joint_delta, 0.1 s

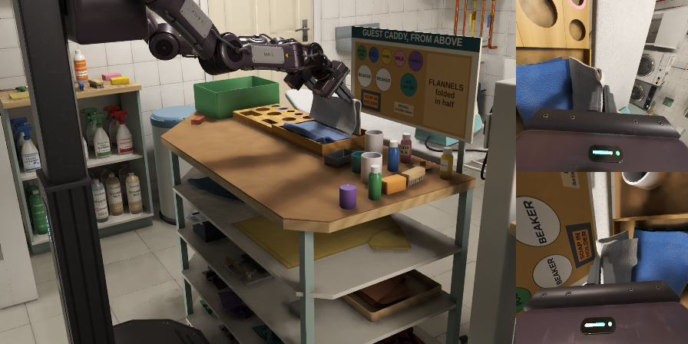R joints 39 -4 -26 48 9 -44 -71, 760 -76 150, 70 0 -71, -71 0 -70, 4. L joints 39 0 -28 50 4 -44 -65, 759 95 149, 70 0 -71, 71 0 70, 3. Torso joints 931. Base. Camera -285 -1427 528, 44 83 -34, 88 -48 -4

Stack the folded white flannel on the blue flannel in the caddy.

R499499496489503513502499 L497499495490505514501497 B500500500
